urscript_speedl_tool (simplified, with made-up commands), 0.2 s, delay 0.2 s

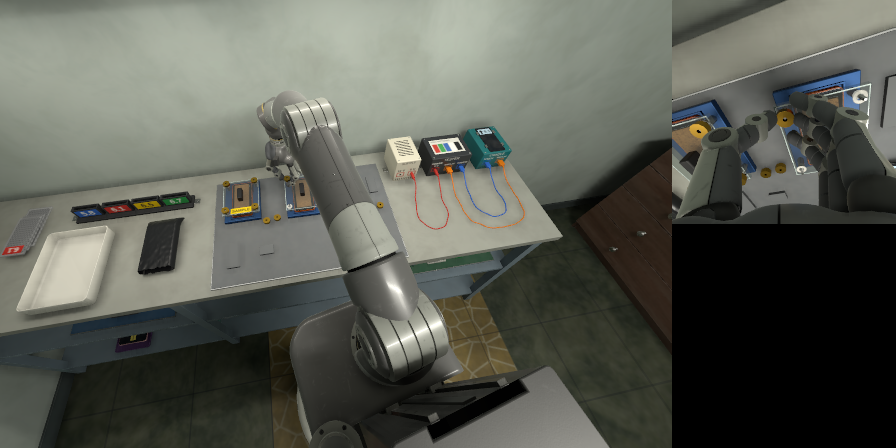R -196 823 751, -1 100 0, 99 1 -16, 21, tips 0 -21 176, 30 15 177, 0 22 179, -30 16 177. Camera 894, 0 84 54, 100 0 0

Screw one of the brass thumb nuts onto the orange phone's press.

speedl(in_tool([0.002, 0.000, 0.002, 0.01, 0.00, 1.54]), a=5)
rq_move(217)
set_thumb([0.000, -0.027, 0.008])
set_index([0.000, 0.000, 0.000])
set_middle([0.000, 0.032, 0.008])
set_ring([0.000, 0.006, 0.000])
